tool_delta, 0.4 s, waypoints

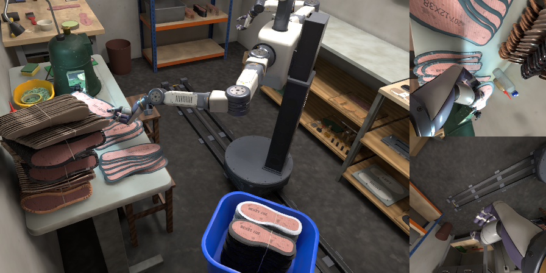R 290 821 2206, -73 31 61, 24 95 -20, 20, tips 15 29 124, 21 65 125, 4 64 125, -12 65 121, -27 68 109. L -347 801 1052, -99 -10 4, 10 -99 9, 0, tips 15 -36 125, 20 -51 125, 4 -52 123, -12 -48 122, -28 -50 109. Base. Camera 1706, 4 65 76, 100 -6 0

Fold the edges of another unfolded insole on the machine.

R500500500500500500501t500500500m500500500r500500500l499499501 L513499509499491499499t501486495i500508496m500500500r500502499l500500500 B500500500
